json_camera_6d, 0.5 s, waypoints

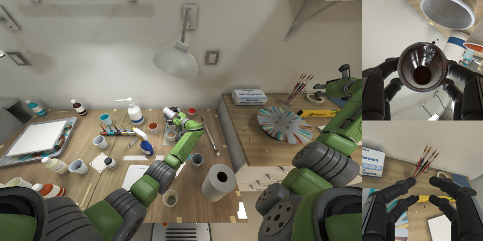R 700 -161 589, 36 -25 90, 88 -24 -42, 22, tips 18 -19 146, 18 19 146, -18 19 146, -18 -19 146. L -79 -49 831, -65 -40 64, -63 76 -17, 46, tips 18 31 146, 18 -31 147, -18 -28 146, -18 28 147. Base. Head 0 48. Camera 755, 0 -67 -75
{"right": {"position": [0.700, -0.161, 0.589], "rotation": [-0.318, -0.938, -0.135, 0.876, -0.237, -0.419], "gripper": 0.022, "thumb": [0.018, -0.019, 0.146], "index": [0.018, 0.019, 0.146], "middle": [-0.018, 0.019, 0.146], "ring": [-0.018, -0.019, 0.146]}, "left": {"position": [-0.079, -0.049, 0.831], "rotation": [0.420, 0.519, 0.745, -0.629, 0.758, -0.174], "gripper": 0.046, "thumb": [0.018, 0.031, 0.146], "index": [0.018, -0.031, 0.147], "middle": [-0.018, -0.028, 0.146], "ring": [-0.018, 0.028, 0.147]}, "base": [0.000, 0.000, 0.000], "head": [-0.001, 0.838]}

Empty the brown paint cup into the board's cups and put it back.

{"right": {"position": [0.699, -0.161, 0.589], "rotation": [-0.318, -0.938, -0.135, 0.876, -0.237, -0.419], "gripper": 0.021, "thumb": [0.018, -0.018, 0.146], "index": [0.018, 0.019, 0.146], "middle": [-0.018, 0.019, 0.146], "ring": [-0.018, -0.019, 0.146]}, "left": {"position": [-0.102, -0.038, 0.862], "rotation": [0.835, 0.454, 0.310, -0.398, 0.888, -0.229], "gripper": 0.031, "thumb": [0.018, 0.026, 0.146], "index": [0.018, -0.022, 0.145], "middle": [-0.018, -0.023, 0.146], "ring": [-0.018, 0.023, 0.146]}, "base": [0.000, 0.000, 0.000], "head": [-0.001, 0.838]}
